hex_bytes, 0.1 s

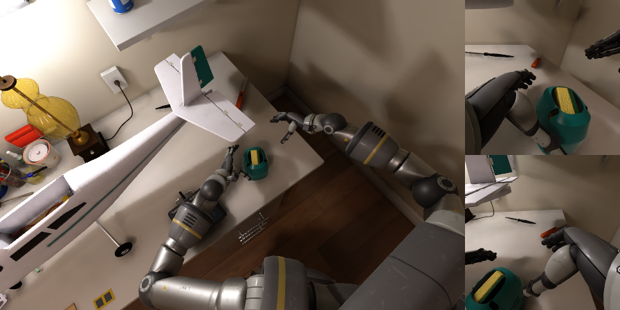R 107 814 450, -66 72 -22, -32 0 95, 79, tips 12 -7 104, 17 84 106, 3 86 105, -11 86 102, -24 85 87. L -18 885 358, 73 63 25, 32 0 -95, 81, tips 13 30 91, 18 -108 91, 3 -107 94, -11 -105 93, -24 -100 76. Camera 974, -7 91 40, 100 7 0

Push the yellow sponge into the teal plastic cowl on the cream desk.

7F98027EC80080080003E8008008008008008008008008008008008008008008007F7804751803837803017800800800800800800800800800800800800800800800
